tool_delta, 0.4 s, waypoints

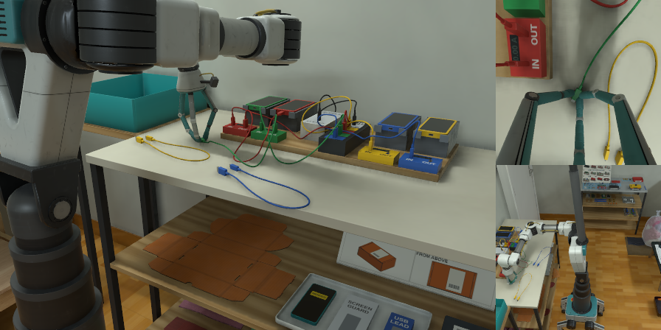R -145 393 1227, 10 99 2, -87 10 -49, 7, tips 0 -15 199, 6 5 197, -3 5 197. Base. Camera 403, 0 36 93, 100 0 0

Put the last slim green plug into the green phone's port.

R504495465500500500493t500516495i490492496m511486494 B500500500
